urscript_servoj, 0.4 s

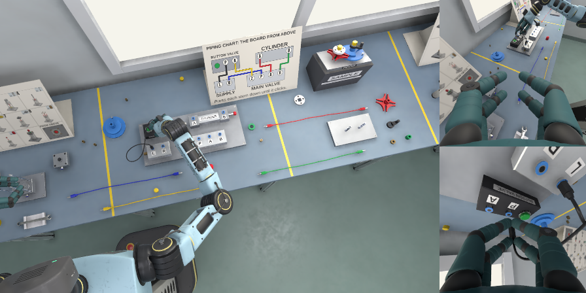R joints 35 44 -25 95 64 -73 -97, 593 -244 109, 47 38 -79, -51 85 11, 0, tips 19 -8 129, 19 5 129, -19 9 130, -19 -8 130. L joints 54 108 -48 130 145 -48 36, 401 234 289, 38 -74 -56, -89 -45 0, 18, tips 19 17 131, 19 -17 131, -19 -17 131, -19 17 131. Torso joints 671. Base. Camera 112 -403 1302, 27 -6 -96, -21 -98 0
servoj([0.6022, 0.7703, -0.4347, 1.6520, 1.1161, -1.2683, -1.6905]) # right
rq_move(255) # right
set_thumb([0.019, -0.008, 0.129]) # right
set_index([0.019, 0.005, 0.129]) # right
set_middle([-0.019, 0.009, 0.130]) # right
set_ring([-0.019, -0.008, 0.130]) # right
servoj([0.9483, 1.8804, -0.8368, 2.2649, 2.5261, -0.8396, 0.6245]) # left
rq_move(214) # left
set_thumb([0.019, 0.017, 0.131]) # left
set_index([0.019, -0.017, 0.131]) # left
set_middle([-0.019, -0.017, 0.131]) # left
set_ring([-0.019, 0.017, 0.131]) # left
set_torso([0.671])
set_base([0.000, 0.000, 0.0000])

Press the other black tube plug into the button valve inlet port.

servoj([0.6118, 0.7724, -0.4325, 1.6546, 1.1213, -1.2806, -1.6871]) # right
set_thumb([0.019, -0.006, 0.129]) # right
set_index([0.019, 0.003, 0.128]) # right
set_middle([-0.019, 0.003, 0.128]) # right
set_ring([-0.019, -0.001, 0.127]) # right
set_index([0.019, -0.016, 0.131]) # left
set_base([0.000, 0.000, -0.0001])
